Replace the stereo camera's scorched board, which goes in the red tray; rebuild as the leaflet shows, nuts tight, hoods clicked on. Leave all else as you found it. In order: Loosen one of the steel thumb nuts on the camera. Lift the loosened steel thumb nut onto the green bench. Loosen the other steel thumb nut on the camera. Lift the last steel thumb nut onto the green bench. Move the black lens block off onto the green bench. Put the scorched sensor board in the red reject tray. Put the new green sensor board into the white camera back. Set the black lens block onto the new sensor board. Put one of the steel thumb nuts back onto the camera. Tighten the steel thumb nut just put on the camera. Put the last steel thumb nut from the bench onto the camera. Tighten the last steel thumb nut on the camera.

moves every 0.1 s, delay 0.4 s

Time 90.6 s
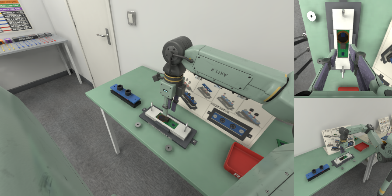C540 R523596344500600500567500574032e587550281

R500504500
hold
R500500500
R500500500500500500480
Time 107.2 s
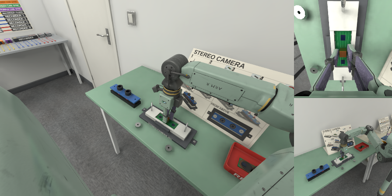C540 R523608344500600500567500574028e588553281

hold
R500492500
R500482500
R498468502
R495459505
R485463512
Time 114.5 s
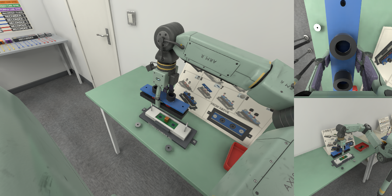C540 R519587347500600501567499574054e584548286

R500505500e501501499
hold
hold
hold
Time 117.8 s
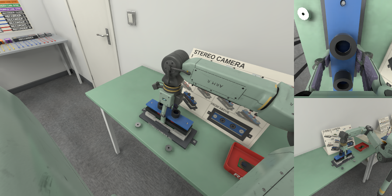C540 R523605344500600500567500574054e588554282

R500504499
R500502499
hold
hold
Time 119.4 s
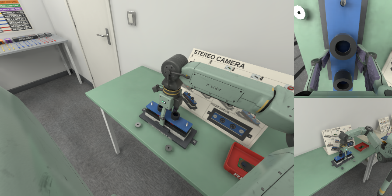C540 R523608344500600500567500574069e589556282

R500493500
R500484499500499500500
R500470499500494500500
R500459497500486500500
R499460487500475500500
R498468474500464500470
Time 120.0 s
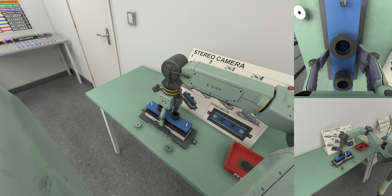C540 R523607344500600500567500574072e588555282

R498481461500456500500e509501481
R498494452499452500500e512503475
R498503450499452499500e512504472
R498509453499453500500e511503469
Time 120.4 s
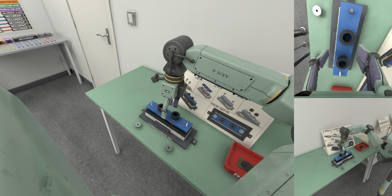C540 R523592341500600500550500587072e588551281

R498522465499456500500e509508477
R499532479499460500500e507513487
R499531490498468500500e506515496
R500521497499480500500e503509499
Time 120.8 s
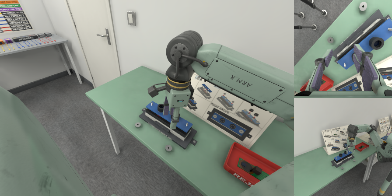C540 R522588322500600501484499599049e592552271

R499511499500490500500e501503499
R500503500500497500500e500500499
hold
hold
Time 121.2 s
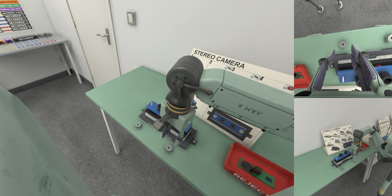C540 R521600312500600500430500571042e596558264

R500508500
R500516500
R500525500
R500529500
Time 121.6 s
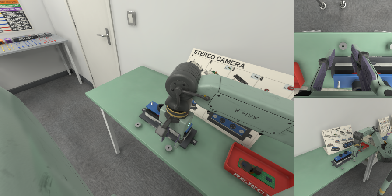C540 R521601312500600500426500567042e596558264

R500523500
R499514500
R500506500
hold
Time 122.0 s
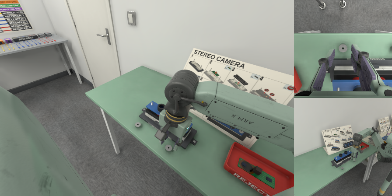C540 R521610312500600500426500567042e597562264

R500500500
R500500500500500500479
hold
hold
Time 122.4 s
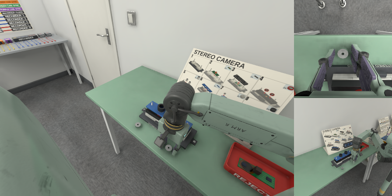C540 R521615312500600500426500567042e597564264

hold
hold
hold
hold
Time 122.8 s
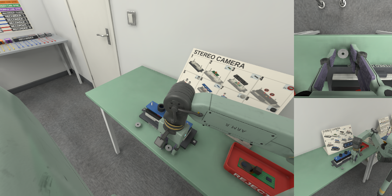C540 R521615312500600500426500567032e597564264

hold
R500492500500495500500
R500483500500488500500
R500470500500479500500e498492502
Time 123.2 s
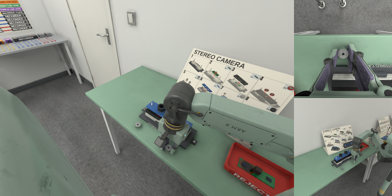C540 R521615312500600500426500567025e597564264

R500458500500472500500e495479499
R502453501499468500500e493470495
R506452505499466500500e493475497
R515462514500466500500e495485498
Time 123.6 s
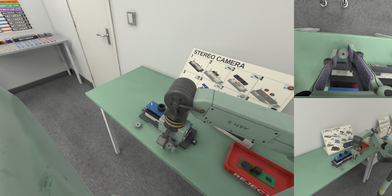C540 R521610312500600500418500557025e597564264

R524475522500468500500e498493498
R532488527500469499500e500497496
R535497529500469499500e502506500
R528505524500478499500e502506500
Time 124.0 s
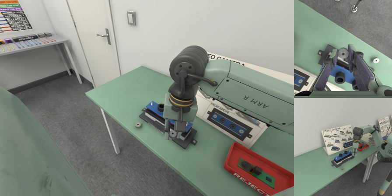C540 R523590314499600500401499512025e595554263

R520510517500487499500e501499495
R510512509501495499500e501499495
R504513503e502504497
R500509501e502504498
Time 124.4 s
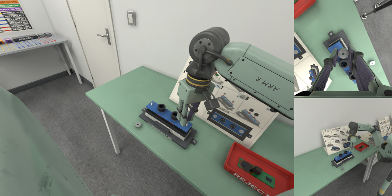C540 R537586325499600499405499468025e595553263

hold
R500500500
hold
R500500500500499500500
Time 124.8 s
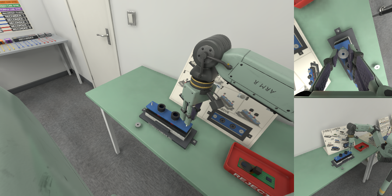C540 R540591328500600500408500461025e595554261

R500501499500493500500
R500503499500489500500
R500504499500492500500
R500504500
R500505500
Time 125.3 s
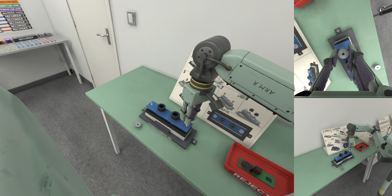C540 R540591328500600500408500461024e595555261

R500505500
R500505500
R500505500
R500504500
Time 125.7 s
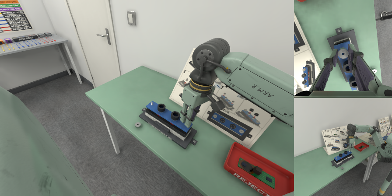C540 R540592328500600500413500451024e596557262

R500504500
R500504500
R500504500
R500503500
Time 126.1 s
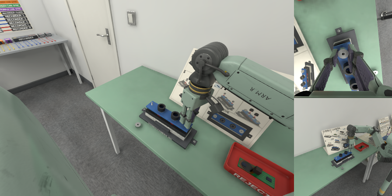C540 R540595328500600500413500451025e597558262

hold
R500500500
hold
hold
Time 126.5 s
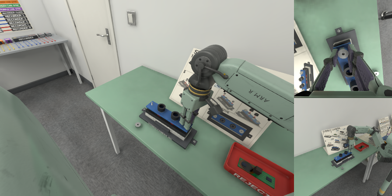C540 R541596328500600500413500451025e597559262

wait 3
R500500500500524500500
R500500499500549500500
R500500500500558500500e493471486
R500500500500559500500
R500500500500560500500e494481491
R500500500500560500500e497491496
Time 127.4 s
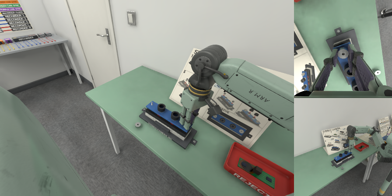C540 R540596328500600500407500464024e596558261

R500500500500560500500e499497498
R501500500500559500500e501502500
R501500500500559500500e501502500
R501500500500560500500e500499499
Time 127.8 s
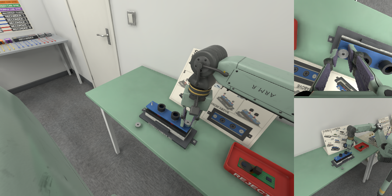C540 R540596328500600500419500558024e593546256

R501500500500561500500e500500499
R501500500500560499500e501502500
R501500500500560499500e501500499
R501500499500559499500e500499499
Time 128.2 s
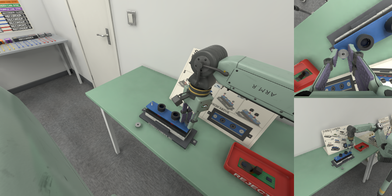C540 R540596328500600500482500598024e593547256

R501500499500560499500e501502500
R501500499500560500500e500500499
R501500499500560500500e500498498
R501500499500560499500e501501500
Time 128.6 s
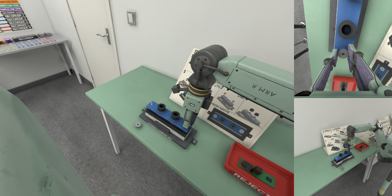C540 R540596328500600500566500576024e593546256

R501501499499560500500e501502501
R501501498499559500500e499498499
R501501498500560500500e499500500
R501501498500559500500e501504501
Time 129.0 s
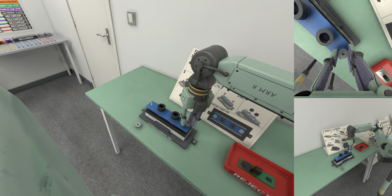C540 R540596328500600501600500496024e593546256

R500501498499560500500e500500500
R500501498499560500500e500499500
R500501499500560500500e496490496
R500501499500554500500e494486494
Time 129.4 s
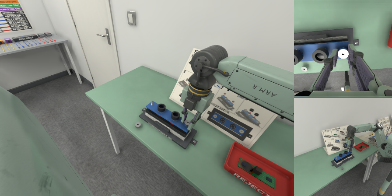C540 R540596328500600501560501420024e593547255

R500501499500535500500
hold
hold
hold
